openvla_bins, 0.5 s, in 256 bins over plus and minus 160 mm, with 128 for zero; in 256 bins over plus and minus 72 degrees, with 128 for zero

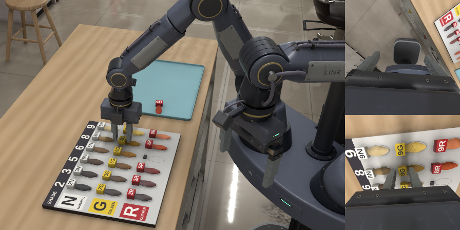R -151 65 1367, -4 80 59, 98 14 -13, 32. L 143 92 884, -3 80 60, -59 -50 64, 110. Camera 1748, 3 -80 -59

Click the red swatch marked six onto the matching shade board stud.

133 109 124 128 127 127 83 128 128 128 128 128 128 255
